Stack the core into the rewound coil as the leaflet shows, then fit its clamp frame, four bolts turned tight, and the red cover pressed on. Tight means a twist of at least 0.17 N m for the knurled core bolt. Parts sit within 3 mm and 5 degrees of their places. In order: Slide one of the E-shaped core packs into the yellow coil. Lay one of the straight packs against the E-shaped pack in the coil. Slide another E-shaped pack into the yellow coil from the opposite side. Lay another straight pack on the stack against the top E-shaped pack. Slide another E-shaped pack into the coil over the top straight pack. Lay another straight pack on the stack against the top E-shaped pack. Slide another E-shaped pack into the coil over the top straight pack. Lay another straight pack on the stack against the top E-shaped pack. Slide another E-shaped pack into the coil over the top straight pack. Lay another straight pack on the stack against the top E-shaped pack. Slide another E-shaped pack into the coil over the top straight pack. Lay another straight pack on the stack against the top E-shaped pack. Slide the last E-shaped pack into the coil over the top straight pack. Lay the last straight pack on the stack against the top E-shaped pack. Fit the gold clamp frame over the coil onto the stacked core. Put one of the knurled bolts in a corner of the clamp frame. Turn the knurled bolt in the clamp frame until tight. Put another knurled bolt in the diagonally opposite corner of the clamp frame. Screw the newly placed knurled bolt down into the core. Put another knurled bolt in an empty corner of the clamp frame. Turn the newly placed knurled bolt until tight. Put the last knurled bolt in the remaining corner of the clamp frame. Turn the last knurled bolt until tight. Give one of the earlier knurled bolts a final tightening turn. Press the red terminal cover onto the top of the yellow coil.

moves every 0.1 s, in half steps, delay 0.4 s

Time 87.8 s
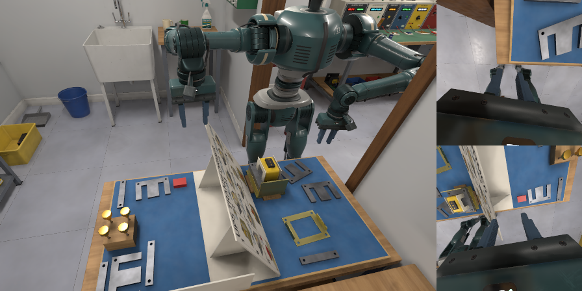C542 R483599380501600500404501473050e469562452 L616648428501600500400501498029e687574440

R443614503
R441614504e506506487
R443614503498498501500e512506474 Le502496499
R444610502
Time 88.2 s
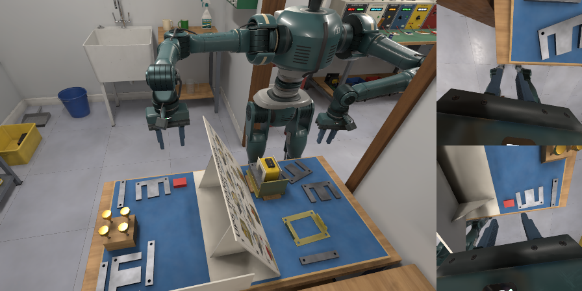C542 R466625380501600500404501472050e467566455 L616648428501600500400501498029e687574440

R451594501
R461574501
R475550502
R487526501
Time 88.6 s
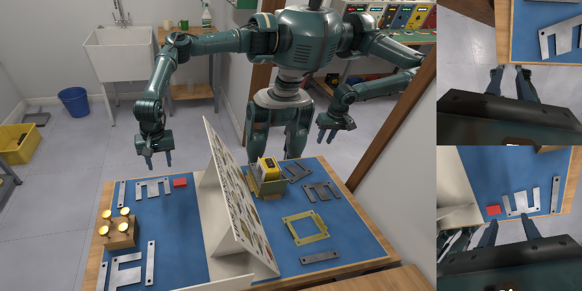C542 R453649381501600500404501472050e470569449 L616649428501600500400501498029e687573440

R494510499
R499502498499500503500
R502500499
R501500502500500500500
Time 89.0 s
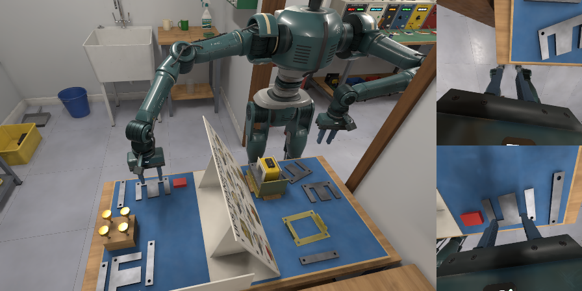C542 R448661381501600500404501471050e473573444 L616648428501600500400501498029e687573440

hold
hold
hold
R500510500
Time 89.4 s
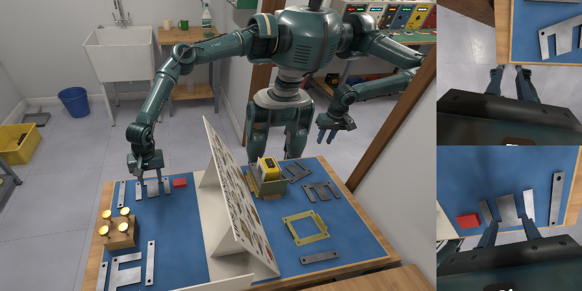C542 R447661381500600500404500471050e473573444 L616648428501600500400501498029e687573440

R501522502
R501528502
R500526500
R500522500
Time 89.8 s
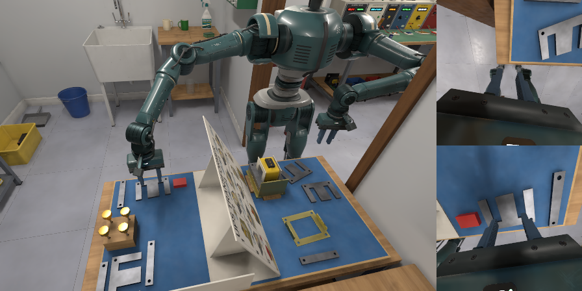C542 R447663381500600500404500471050e473574443 L616648428501600500400501498029e687573440

R500516500
R500508500
hold
hold
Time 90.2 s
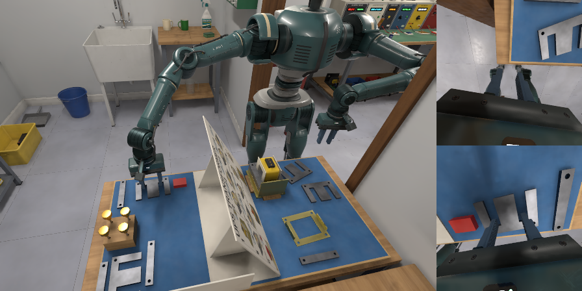C542 R447668381500600500404500471050e475576441 L616648428501600500400501498029e687573440

R500500500500500500478
hold
hold
hold
hold
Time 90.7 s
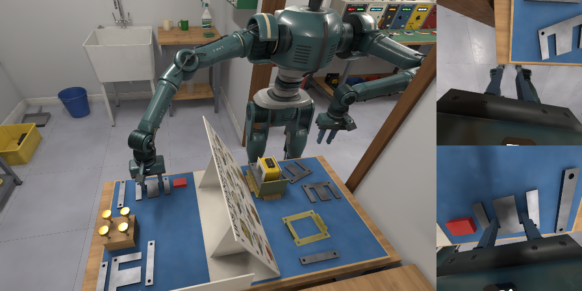C542 R447669381500600500404500471050e475577441 L616648428501600500400501498029e687573440

hold
R500476500
R504446500
R515412493500498500500
R529390489500494500500
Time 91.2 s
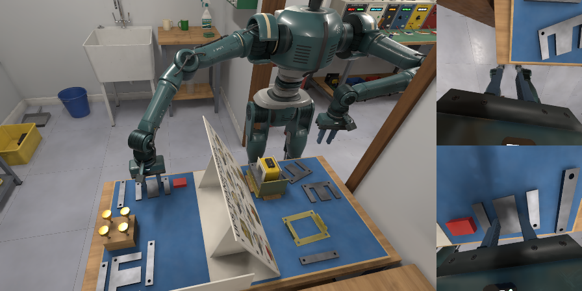C542 R447669381501600500404500471040e475577441 L616648428501600500400501498029e687573440

R535378485500492500500
R535378485500492500500
R534382486501492497500
R535378485501492497500
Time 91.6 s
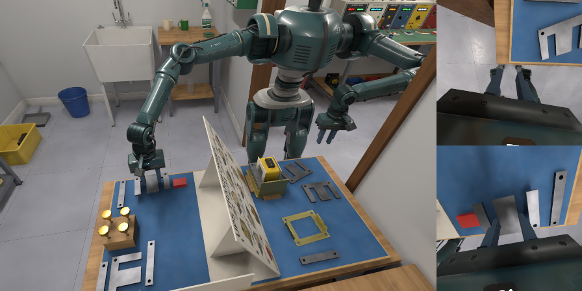C542 R450653380500600500405500469040e471570447 L616648428501600500400501498029e687573440

R537378484500492500500e505474497
R540380484500492500500e508470490
R545386485500488500500
R555396489500482500500
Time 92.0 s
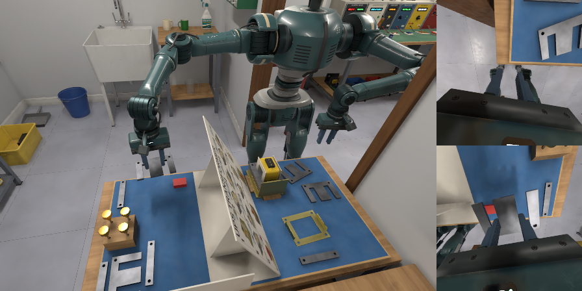C542 R456630377500600500407500465040e469565451 L616648428501600500400501498029e687573440

R571414493500472500500
R586436497499462498500
R604460500499450498500
R616480504500442500500
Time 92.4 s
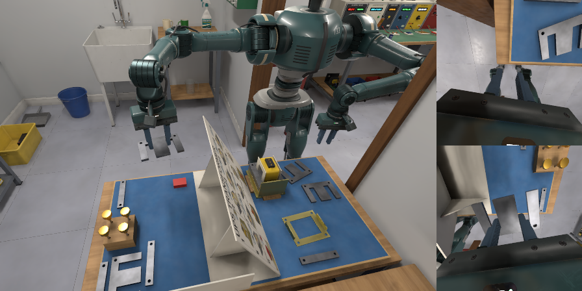C542 R465605374500600500409500457040e471559448 L616648428501600500400501498029e687573440

R624492509500438500500e513484483
R622498510500438500500
R619506512499440498500
R610522513501442497500
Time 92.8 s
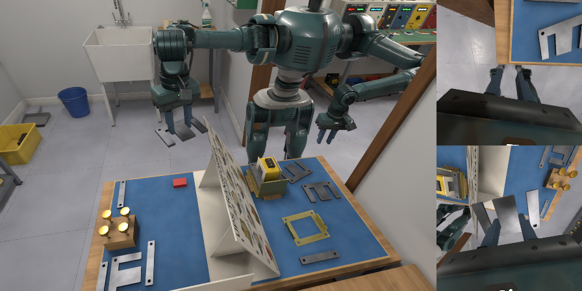C542 R485594374500600500427500431040e473557446 L616648428501600500400501498029e687573440

R593542516499448498500
R574564519500454500500
R556586524500460500500
R541604526500466500500e500520496
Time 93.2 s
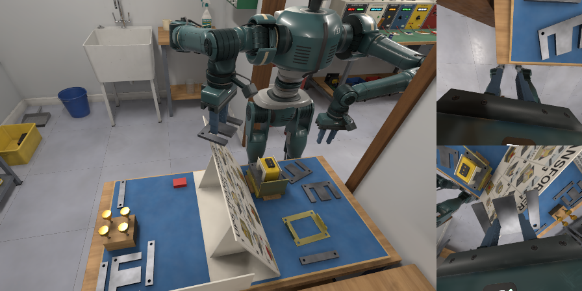C542 R511595376500600500465500406040e476554441 L616648428501600500400501498029e687573440

R530614528501470497500e497522499
R524612527501474497500e500526496
R518596524500478500500e501524494
R515574519500482500500e505514492
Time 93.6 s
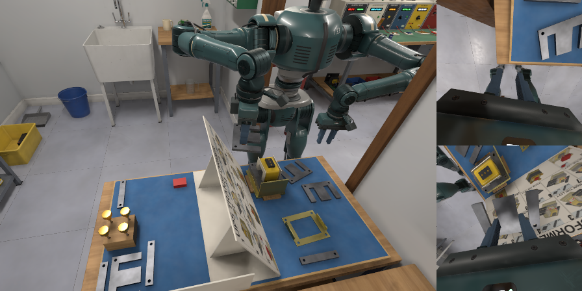C542 R526611381499600500498500400040e477558438 L616648428501600500400501498029e687573440

R509546511500490500500
R504524507500494500500
R502508503
hold
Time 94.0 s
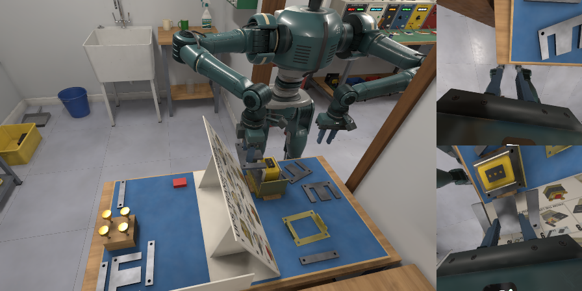C542 R531633386500600500517500401040e478562437 L616649428501600500400501498029e687573440

hold
hold
hold
hold
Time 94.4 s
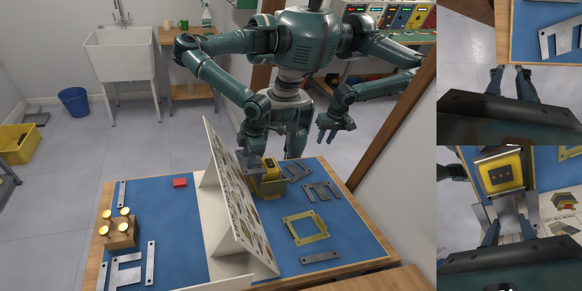C542 R532639388500600500521500402040e478563436 L616648428501600500400501498029e687573440

hold
R498514497501500497500
R497530495
R500536496501500497500
R502532496
R501528497500500500500
R502522499
R504512500
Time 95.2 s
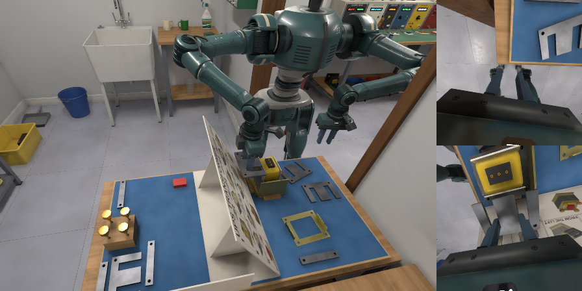C542 R531643387501600501521501402040e479565435 L616648428501600500400501498029e687573440

R507504500
R513498501
R519498504
R519506504
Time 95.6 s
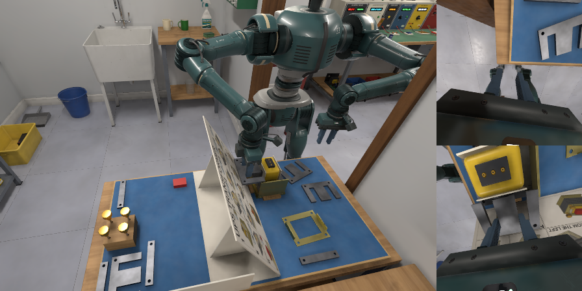C542 R532649386502600501521501402040e480566434 L616648428501600500400501498029e687573440

R517516504
R515520502
R518520503
R524512504
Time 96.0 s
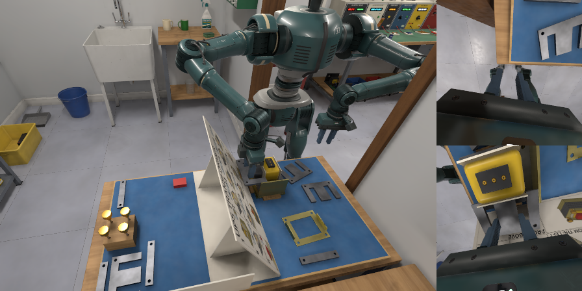C542 R535650387502600501521501402040e481567432 L616648428501600500400501498029e687573440

R525506506
R517500504
hold
hold
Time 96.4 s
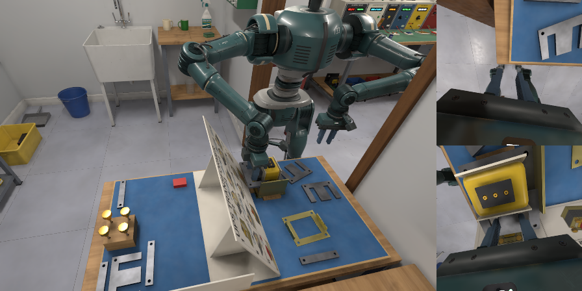C542 R539655388502600501521501402040e484568429 L616648428501600500400501498029e687573440

hold
R500502500500500500510
R500502500500500500507
hold
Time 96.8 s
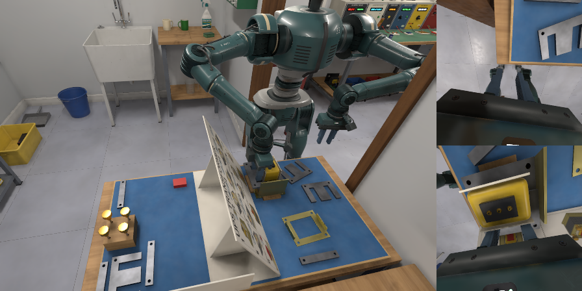C542 R541655388502600501521501402040e485568428 L616648428501600500400501498029e687573440

hold
R500494500
R499482498
R488476496498500508500
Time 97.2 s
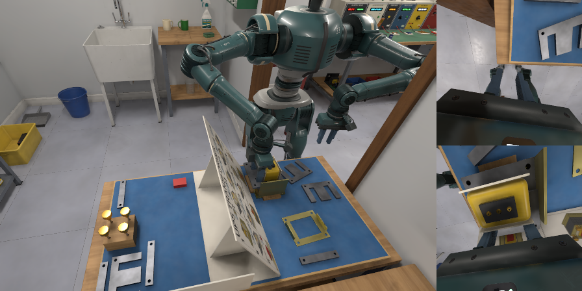C542 R542655388502600501521501402047e485569428 L616648428501600500400501498029e687573440

R469482496493500523500
R458490494492500531500e511482491
R459496491493500533500
R467500493493500530500
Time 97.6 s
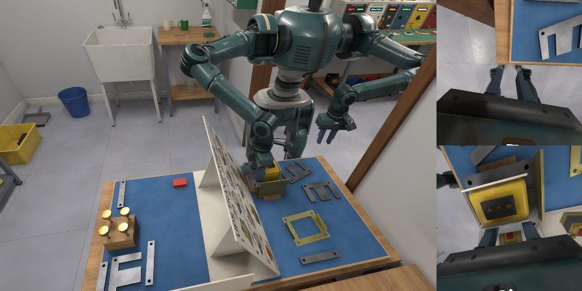C542 R540652388499600501521501402047e485567429 L616648428501600500400501498029e687573440

R481504496495500522500
R490510499498500511500
R496514500
R503514501501500497500
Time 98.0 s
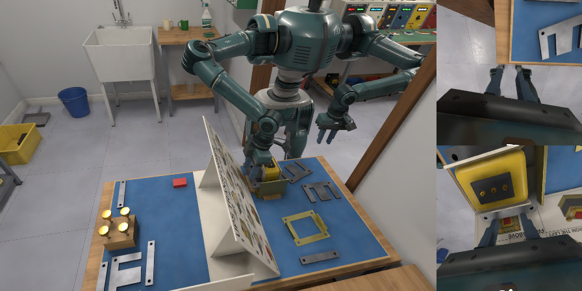C542 R532651386477597495521500402047e488565426 L616648428501600500400501498029e687573440

R510510501502500489500
R514508503504500481500
R518508503506500475500
R519510504506500475500
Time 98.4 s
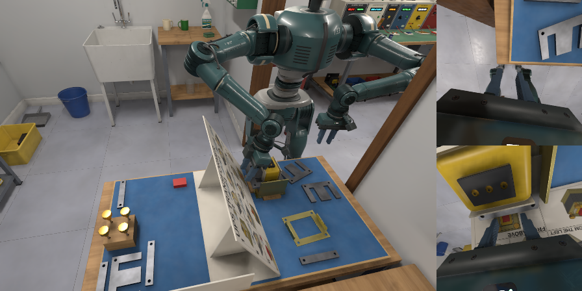C542 R531654386473596494521500402047e489566425 L616648428501600500400501498029e687573440

R519512504504500476500
R517514504503500479500
R511512502503500486500
R510506501502500492500
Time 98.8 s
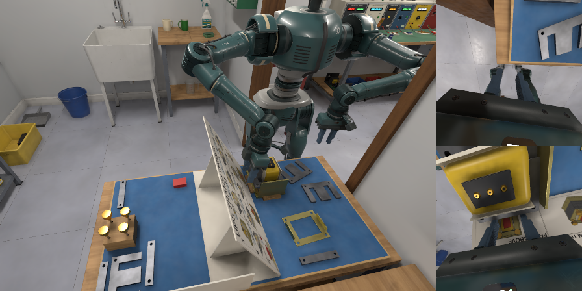C542 R534655387488599497521500402047e486567428 L616648428501600500400501498029e687573440

R508504502
R506502501
hold
hold
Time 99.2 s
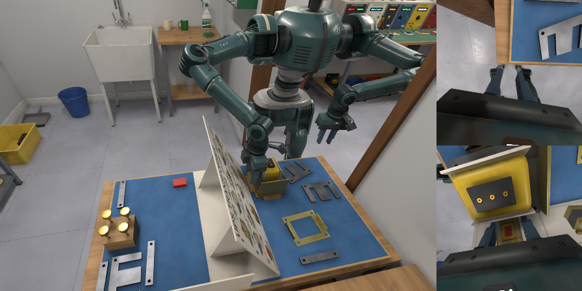C542 R537657387499600499521500402047e484569429 L616648428501600500400501498029e687573440

R491488496
R477472491502500499482
R472454478
R474442467
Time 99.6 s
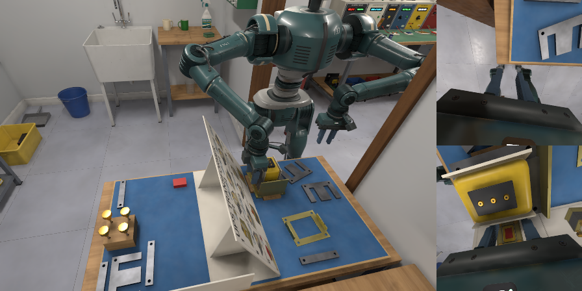C542 R537658387500600499521500402047e484569429 L616648428501600500400501498029e687573440

R475426457
R475420454e498474504
R480434461e503476498
R487456473500500500500e503482498
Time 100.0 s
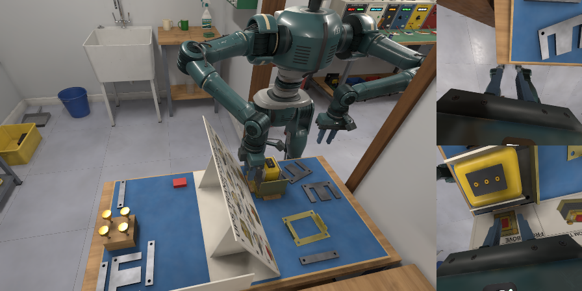C542 R533649383500600500521500402029e482566432 L616648428501600500400501498029e687573440

R493476485
hold
hold
hold
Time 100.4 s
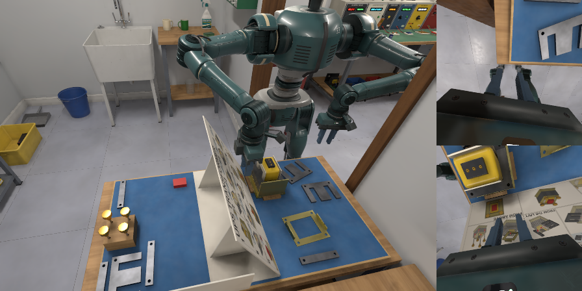C542 R528634374500600500521500402029e482562432 L616648428501600500400501498029e687573440

B500499502
B498496508
B496491517
B494486526
B493481534
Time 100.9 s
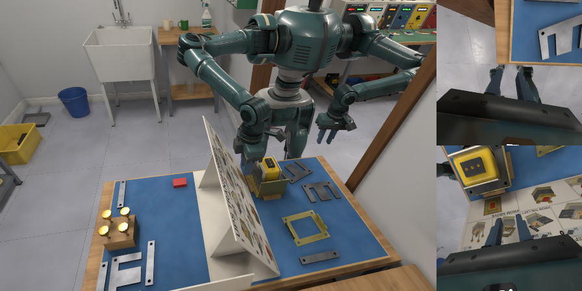C542 R528634374500600500521500402029e482561431 L616648428501600500400501498029e687573440

B491477541
B490473548
B489470555
B488468560
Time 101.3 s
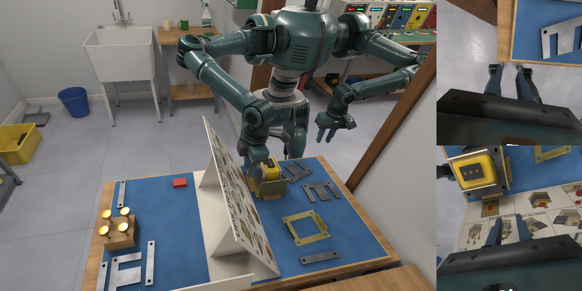C542 R532634371500600500528500404029e482561425 L616648431501600500400501491029e686573448

B487465564
B486463567
B486462570
B486462570
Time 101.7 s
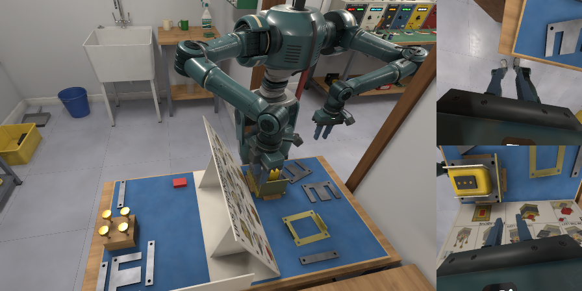C542 R541634364500600500543500410029e483561409 L615648437501600500403501475029e681573465

B487462570
B487462570
B487463567
B487465563
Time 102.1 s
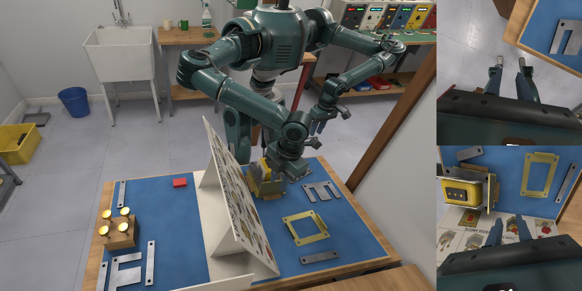C542 R557634358500600500563500422029e489561391 L611648445501600500412501453029e671573485

B488468558
B489472552
B490475547
B492479540
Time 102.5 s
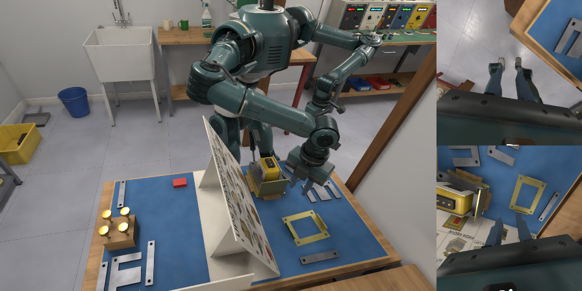C542 R569634355500600500575500434029e498561373 L607648451501600501421501439029e657573503

B493483531
B495487523
B497492514
B499497506
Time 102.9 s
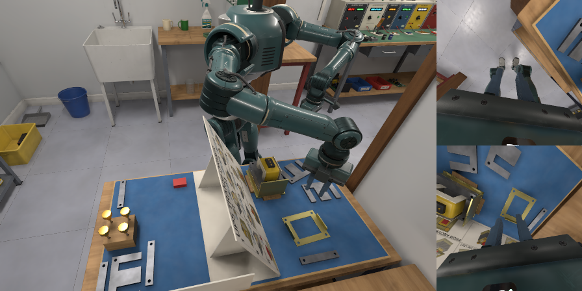C542 R579634355500600500584500446029e506561363 L603648455501600501431501428029e645573514

hold
hold
hold
hold
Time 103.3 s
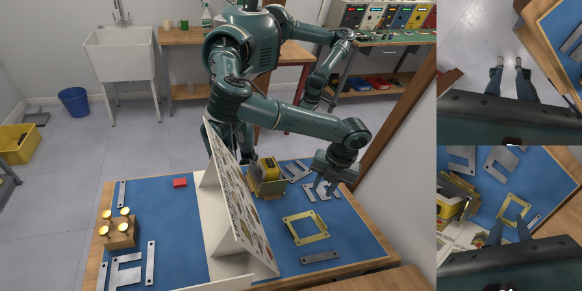C542 R583634355500600500587500450029e509561359 L602648456501600501434501425029e641573517

R493516478500514500500
R487536454500530500500
R479556430500546500500
R473568413500560500500
R468576402500566500500
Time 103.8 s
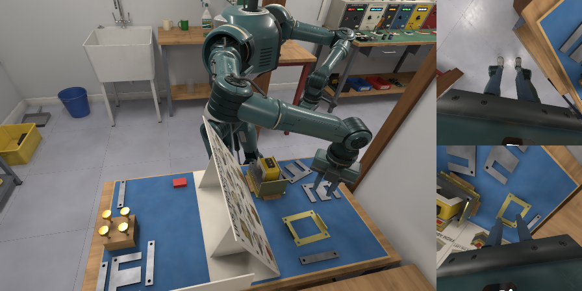C542 R583634354500600500586500449029e509562359 L602648456501600501434501425029e641573517

R469576403500566500500
R474566415498558501500
R479554430497546499500
R488534455497530499500
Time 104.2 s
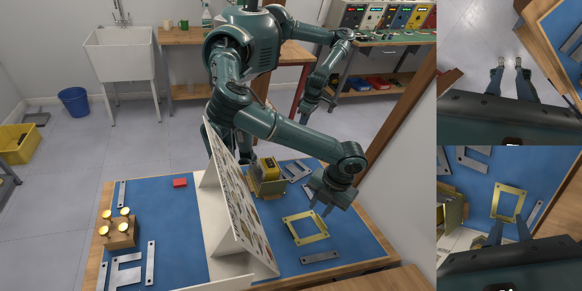C542 R578647338500600500561500421029e510567359 L602648456501600501434501425029e641573517

R494518475500516500500
R499506491500506500500
hold
hold
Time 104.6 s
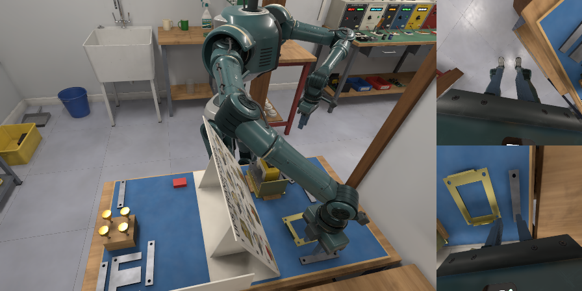C542 R572660321500600500526500403029e516574359 L602648456501600501434501425029e641573517

hold
hold
R499512498
R498522497
